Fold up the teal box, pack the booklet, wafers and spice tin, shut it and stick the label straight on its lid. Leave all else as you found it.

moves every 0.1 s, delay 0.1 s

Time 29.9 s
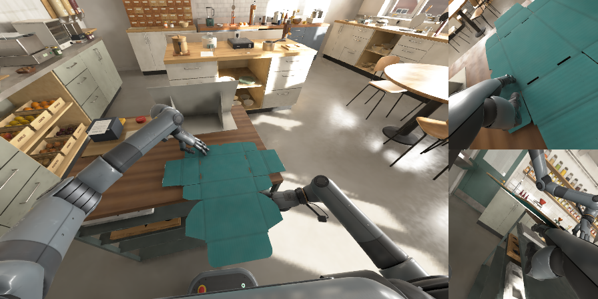C547 R546662311456590498410456496050t528582593i533643596m506653602r478644597e606607234 L454633367469595492408468475050t528418593i533359599m506343597r478351591e410586288

L502477499m500508509r501504505
L500477499i500497496m500506506
L500484499i500498497m500499499r500501501
L500493500i500498497m500496495
Li500497496m500494494
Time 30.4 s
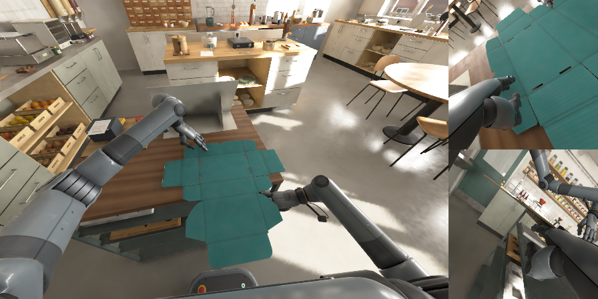C547 R546662311456590498410456496050t528582593i533643596m506653602r478644597e606607234 L455623366465593490410463476047t528418593i533358598m506352607r478356597e410582290

Lt500500499
hold
Lt496514514m500499499
Lt493523520m500499498
Lt495523518m500498498
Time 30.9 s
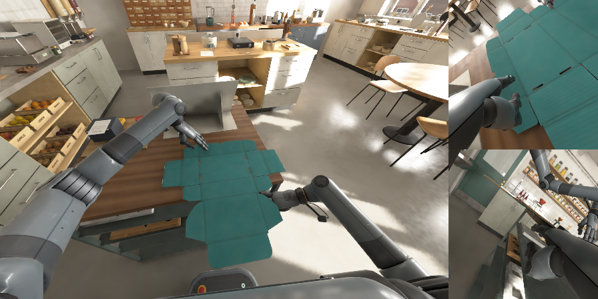C547 R546662311456590498410456496050t528582593i533643596m506653602r478644597e606607234 L455623366464593490410463476057t526425600i533356596m506347601r478356597e411582290

Lt497524513m500498497
Lt500527511
Lt500533511m500501500
Lt500536508m500502502
Lt500537504
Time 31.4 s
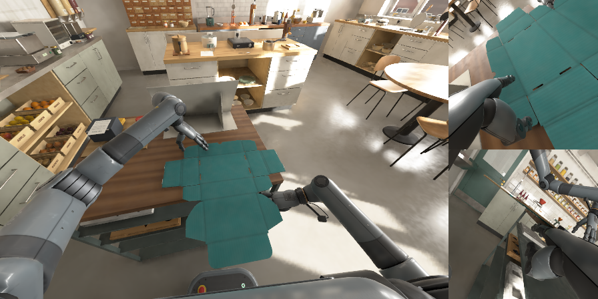C547 R546662311456590498410456496050t528582593i533643596m506653602r478644597e606607234 L455623366464593490410463476096t522468623i533356595m506346600r478356597e411582290

Lt499537498
Lt499532495
Lt498527491
Lt498523490
hold
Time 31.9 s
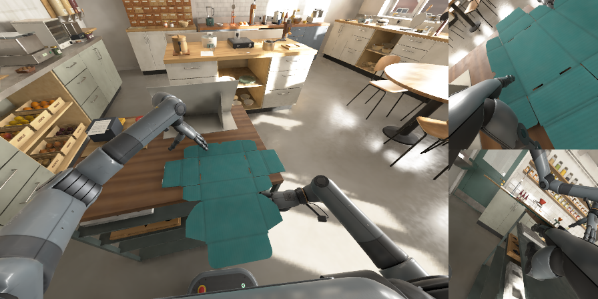C547 R546662311456590498410456496050t528582593i533643596m506653602r478644597e606607233 L455623366464593490410463476096t520523618i533356595m506347601r478356597e411582290

L500501497500501498500
L499502491501502496500
L499504484501503492500
L500507477502505488500
L500512477500507486500
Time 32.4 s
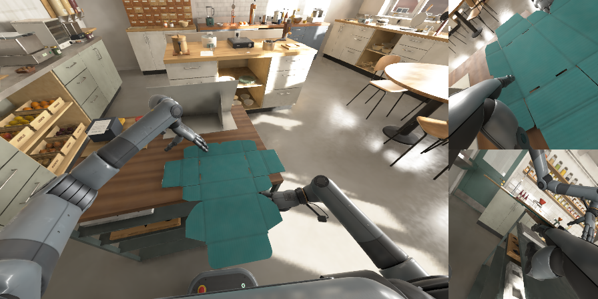C547 R546662311456590498411456496050t528582593i533643596m506653602r478644597e606607233 L455625362472596492407471479096t520526616i533356595m506347601r478356597e405586283

L499519483496508487500
L499523491494508489500
L500526496494507492500
L500525499496505495500
L499522499
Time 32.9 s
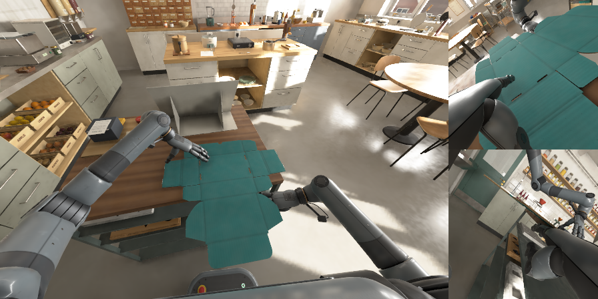C547 R546662311456590498410456496050t528582593i533643596m506653602r478644597e606607233 L455636355490599488401489493096t520527616i534356595m506347601r478356597e405592280

L500517499
L499516499t499505497m500503504
L499517499t499505497m500505507r500502503
Lt499504496m500506508r500503504
Lt499504497m500510512r501504505
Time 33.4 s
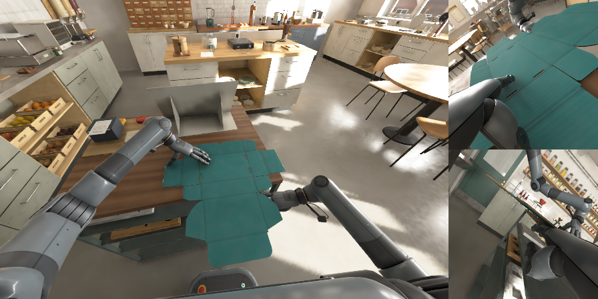C547 R546662312456590498411456496050t528582593i533643596m506653602r478644597e605607235 L456639357493599490400492494096t520530614i534356595m506344598r478355596e406593281

Lt499503497m500507508r501505506
Lt500499501m500504505r501507507
L497515499
L497517499
L497518498
